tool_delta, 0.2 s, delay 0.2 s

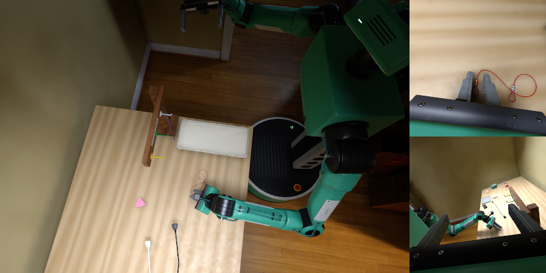R -8 698 619, -2 7 -100, -98 21 4, 110. L -40 1206 140, -58 76 30, 45 -1 89, 18. Camera 1222, 0 95 32, 100 0 0

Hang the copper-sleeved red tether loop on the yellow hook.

R500500500500500500500 L500500500500500500482
